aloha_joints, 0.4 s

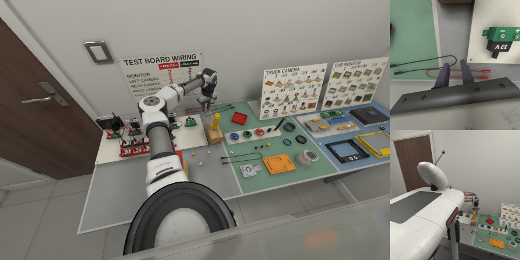R joints -15 87 95 68 -89 -84 -68, 841 -205 69, 1 1 -100, -25 97 0, 26. Torso joints 672. Base. Head -11 52. Camera 243 -15 657, 60 -12 -79, -20 -98 0
[-0.259, 1.521, 1.666, 1.180, -1.552, -1.465, -1.179, 0.24, 0.672, 0.000, 0.000, 0.000, -0.199, 0.912]

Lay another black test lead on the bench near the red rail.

[-0.230, 1.454, 1.681, 1.089, -1.512, -1.422, -1.076, 0.21, 0.672, 0.000, 0.000, 0.000, -0.198, 0.911]
